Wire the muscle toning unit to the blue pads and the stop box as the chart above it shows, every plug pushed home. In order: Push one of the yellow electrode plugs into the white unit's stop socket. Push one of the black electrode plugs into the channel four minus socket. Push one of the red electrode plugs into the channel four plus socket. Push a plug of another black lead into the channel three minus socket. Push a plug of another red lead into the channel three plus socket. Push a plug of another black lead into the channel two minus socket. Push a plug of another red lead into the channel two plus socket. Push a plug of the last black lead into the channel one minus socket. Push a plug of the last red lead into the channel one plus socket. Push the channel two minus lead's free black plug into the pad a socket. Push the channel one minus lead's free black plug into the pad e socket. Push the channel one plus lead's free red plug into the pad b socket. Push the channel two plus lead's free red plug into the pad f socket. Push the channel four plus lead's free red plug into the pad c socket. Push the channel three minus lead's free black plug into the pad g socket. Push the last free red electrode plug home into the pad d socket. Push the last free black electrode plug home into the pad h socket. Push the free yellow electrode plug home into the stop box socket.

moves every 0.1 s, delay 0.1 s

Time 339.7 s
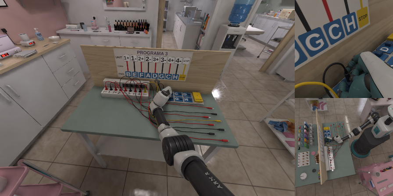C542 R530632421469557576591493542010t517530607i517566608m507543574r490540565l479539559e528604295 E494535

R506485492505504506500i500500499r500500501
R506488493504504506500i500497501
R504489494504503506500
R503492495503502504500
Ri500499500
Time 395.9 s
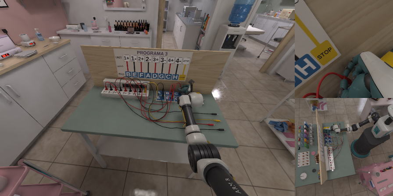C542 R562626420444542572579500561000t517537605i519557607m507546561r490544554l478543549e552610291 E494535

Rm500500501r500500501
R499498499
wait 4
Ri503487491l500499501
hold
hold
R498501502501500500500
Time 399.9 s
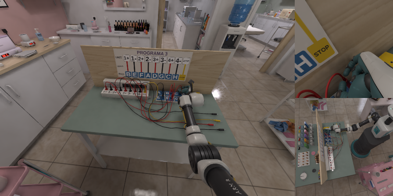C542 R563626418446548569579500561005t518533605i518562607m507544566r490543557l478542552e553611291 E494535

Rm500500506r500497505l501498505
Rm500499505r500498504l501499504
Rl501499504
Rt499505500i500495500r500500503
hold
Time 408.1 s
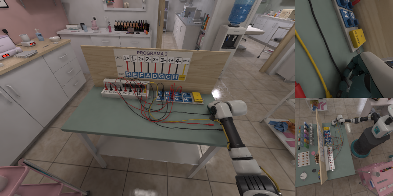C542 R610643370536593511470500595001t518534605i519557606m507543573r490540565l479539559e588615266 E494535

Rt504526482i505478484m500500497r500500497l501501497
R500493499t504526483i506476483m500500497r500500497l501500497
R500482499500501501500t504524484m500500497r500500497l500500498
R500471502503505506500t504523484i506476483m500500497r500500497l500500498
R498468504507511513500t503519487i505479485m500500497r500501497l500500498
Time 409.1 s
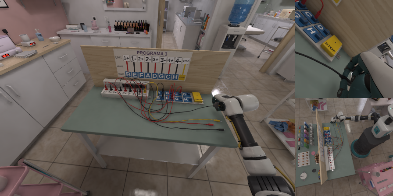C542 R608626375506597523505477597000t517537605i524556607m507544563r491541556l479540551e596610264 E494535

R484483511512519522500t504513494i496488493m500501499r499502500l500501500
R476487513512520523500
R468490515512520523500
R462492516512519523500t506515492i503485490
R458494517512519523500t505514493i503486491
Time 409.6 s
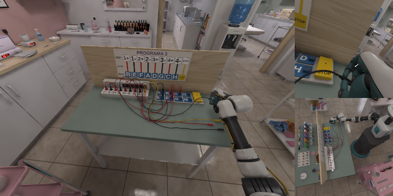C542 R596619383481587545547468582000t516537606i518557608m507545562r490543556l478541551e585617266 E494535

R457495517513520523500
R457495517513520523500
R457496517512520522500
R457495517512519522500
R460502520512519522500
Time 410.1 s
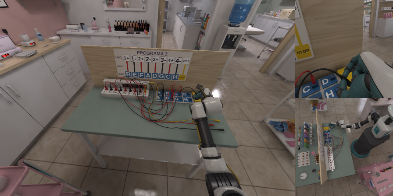C542 R575617393470564571582479553000t518536606i519557608m507545562r490543556l478541551e557625273 E494535

R467514525511519521500
R476522526509515517500
R485522522507510512500
R493515513505506507500
R498506504
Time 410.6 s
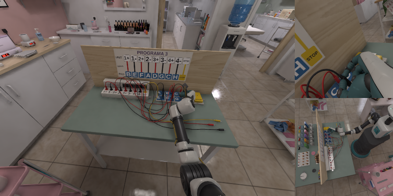C542 R563625405475544586596499529000t518536606i519557608m507545562r490543556l478541551e544622279 E494535

R499499500
hold
hold
R501501500502500501500
R502504500504500502500
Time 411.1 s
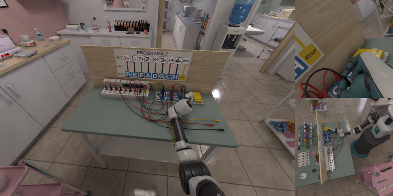C542 R562626406475542587596500528000t518536606i519557608m507545562r490543556l478541551e544622279 E494535

R502505499
R500502499
R499501498
hold
R499499497
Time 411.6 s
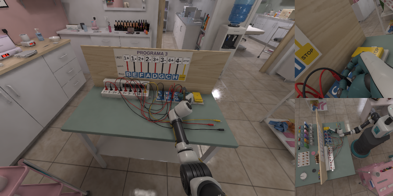C542 R563628406474538589596501527000t518536606i519557608m507545562r490543556l478541551e545623278 E494535

R499499497
R499500496
R499501496
R499503495t502517491i503483488
R499504495t502520488i504481485
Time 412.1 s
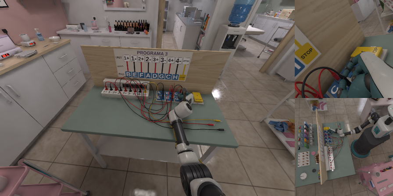C542 R563628405474538589596500528000t519536606i519557608m507545562r490543556l478541551e545623277 E494535

R499506496t503522486i505478482
R499507497t504525483i506476479
Rt504527481i506474477
R499504497t504528480i507473476
Ri507473475
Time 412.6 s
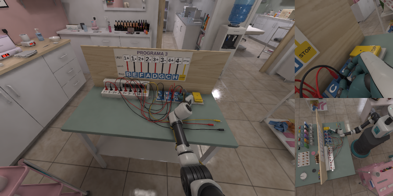C542 R563630405474538589596500528000t519537606i519557608m507545562r490543556l478541551e545624277 E494535

hold
hold
R500502498t502515491i503483489
R500500498t500499500i500499500
R499498498t500498500i500502500
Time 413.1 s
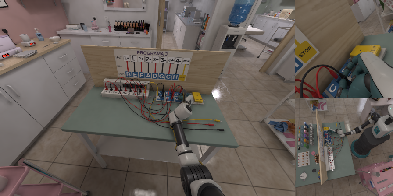C542 R563630405474538589596500528000t519537606i519558608m507545562r490543556l478541551e545624277 E494535

R499496499499500500500t499496501i499504500
R499492500496500499500t500496501i500504499
R499488499493500498500
R499487499493500498500t500499499i500502500m500499503r500499502l500499501
R499491498494500498500m500498507r500500504l501497503
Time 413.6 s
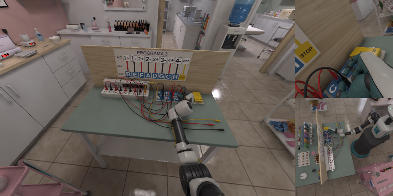C542 R563627404475545586596501528006t519532607i519563608m507544563r490543557l478541551e544622278 E494535

R499494499496500498500t499499499i499500500m500499509r500499504l501498505
Rt499499500r501497504
Rm499501505r500498504l500500503
Rr500499505
Rl500500502
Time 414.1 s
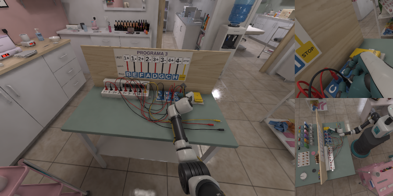C542 R563626404476549584596500528007t518531606i518563608m506544573r490540564l478539557e543622279 E494535

Rt500505500i501495500m500500501l501500503
hold
Ri501495500
Ri500495500
Ri500495500
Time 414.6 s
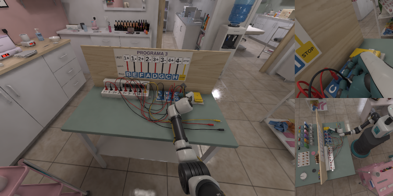C542 R563626404476549584596500528000t518536606i519557608m506543574r490540566l479539560e543622279 E494535

Rt500496500i501495499
Rt500500499i501497498
Rt501508495i502492494m500500498r500501498l500500498
Rt502516491i503487490m500500497r500500497
Rt502518490i503484489m500500497r500500497l501500497
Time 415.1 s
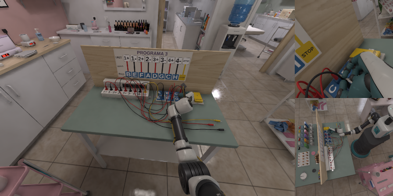C542 R563626404476549584596500528000t518536605i520553607m506544572r490541564l479539558e543622279 E494535

R500500499m500500497r500500497
R499504499500500499500t502515492i503486491m500500497r500500497l501501497
R499507498500500498500t502512494i503488493m500500497r500500497
R499511498500500498500t502514492i503486491m500500497r500500497l500500498
R500513498500500498500t502516491i503485490m500500497r500501497l500500498
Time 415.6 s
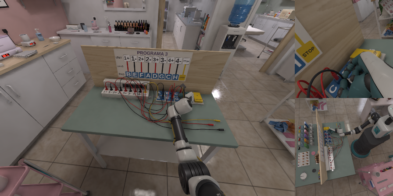C542 R563627405477548585596498528000t518538605i519552607m506544567r490540560l479540554e543622280 E494535

R500516498499500498500i503484489m500500497l500500498
R500518498499500498500m500500497r500501498l500501498
R500520498499501498500m500501498
R499518498t501516491r499501498l500501499
hold
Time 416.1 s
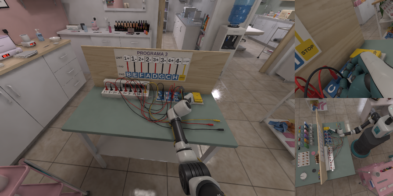C542 R563629406478547586596494527000t520538604i520553607m506544563r490541557l479541552e544622280 E494535

hold
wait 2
R499512498497500501500t500514493i502486491r500501500l500501500
R500508498497500503500t499505498i501496496m500499504r500500503l500500503
R500503498497500504500t498495502i499508500m500498508r500498508l501498507
R501498496498500503500t497491504i498512501m500500507l500498504
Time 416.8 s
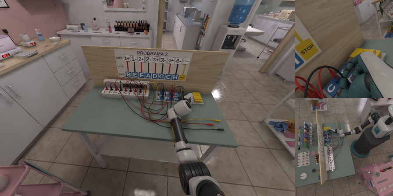C542 R563629405477548585596497528000t520538604i520554606m506544566r490542558l478541553e544622280 E494535

R503492488498500502500t497489505i497512502m500500506r500500503
R505484480498499499500t499493501m500501504r500500502l500500502
R507469473494494493500t500498499i499501500m500500503r500500502l501499503
R509460471489489487500t500501499i500499500
R511464471485485482500r500500501l501500501
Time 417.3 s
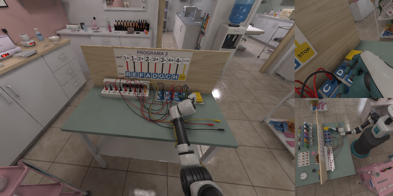C542 R566621396475555580594496533012t517528607i517566608m506543574r490540565l478539559e547625275 E494535

R514478471483484480500t500501500i500499500r500500501
R517492472483483479500
R518501472483483479500
R518506473483483480500
R518507473483483480500
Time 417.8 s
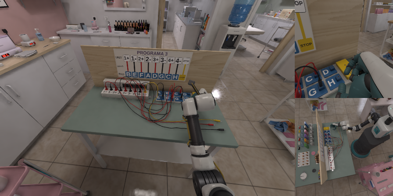C542 R574617381480583553577480561010t517529607i517565608m506543574r490540566l479539559e560625272 E494535

R519507473483483479500
R519508473483484479500
R518508473483484480500
R517508473483484480500
R517508472483483479500
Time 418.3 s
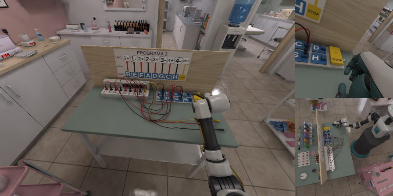C542 R584622367501598522548480586010t517529607i517565608m506543574r490540566l479539559e571624267 E494535

R517509473483483480500
R517513472483484480500
R516515473484486482500
R513516477488489486500
R509513483492492490500
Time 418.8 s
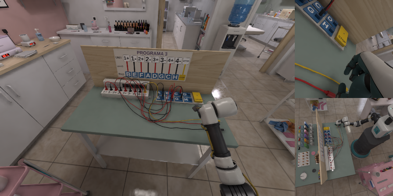C542 R594629352531595498518496598010t517529607i517565608m506543574r490540566l479539559e578624260 E494535

R505508490
hold
R499499499500500500500
hold
hold
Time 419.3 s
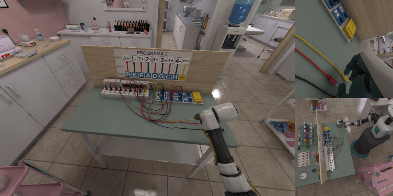C542 R596632349537593495512500599010t517529607i517565608m506543574r490540566l479539559e579625258 E494535

R499506500500499500500
R498513500500498500500
R498518500500498500500
R499516500500498500500
R499514499
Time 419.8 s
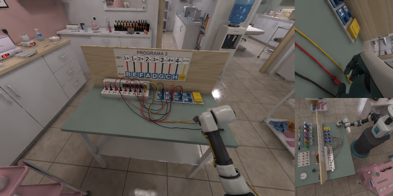C542 R596638349537593496510500599010t517529607i517565608m506543574r490540566l479539559e578626255 E494535

R499510499
R499507499
R499506499
R499504499
R499502499
